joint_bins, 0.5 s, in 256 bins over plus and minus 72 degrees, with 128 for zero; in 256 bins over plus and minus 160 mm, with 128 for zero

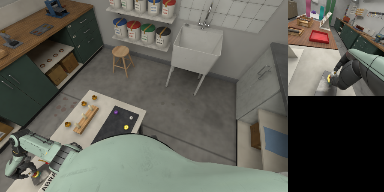R joints -51 39 42 40 -74 -60, 352 579 104, -25 -8 -96, -30 95 0, 10, tips 20 35 149, 21 76 150, 8 53 80, -13 50 71. Torso joints 841. Base. Camera 98 -22 953, 53 -18 -83, -32 -95 0

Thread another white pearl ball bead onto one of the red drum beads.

128 128 128 128 128 128 35 128 124 128 127 133 128 128 128 128 128 128 128 128 128 128 128
